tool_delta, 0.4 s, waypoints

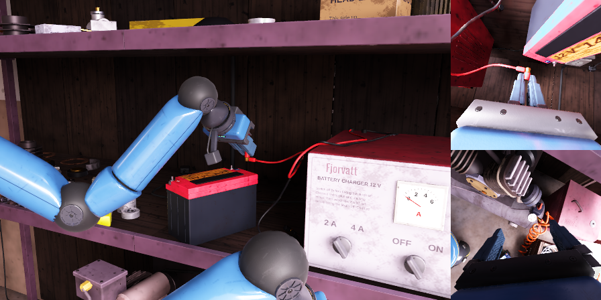R 117 410 495, 29 87 39, 95 -31 0, 94. L 51 189 924, 46 59 66, -82 1 57, 11. Camera 1216, 0 21 98, 100 0 0

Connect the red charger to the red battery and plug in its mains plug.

R500500500500500500500 L551582436509501507489
